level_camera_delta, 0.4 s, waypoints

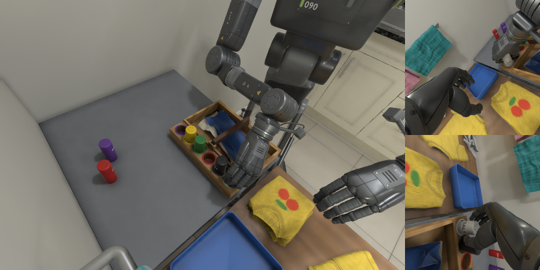R 137 525 282, -42 90 6, -13 0 -99, 42, tips 15 19 124, 21 75 125, 4 76 125, -12 75 121, -27 78 109. L 316 415 171, -17 98 -5, 94 17 28, 55, tips 15 -12 124, 21 -82 125, 4 -82 125, -13 -83 122, -27 -85 109. Base. Camera 608, 6 78 62, 100 -8 0

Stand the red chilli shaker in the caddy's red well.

R501493500500499500506t500496500i500503500m500503500r500504500l500503500 L499500500500498500501t499500500i500500500m500500500r501501500 B500500500
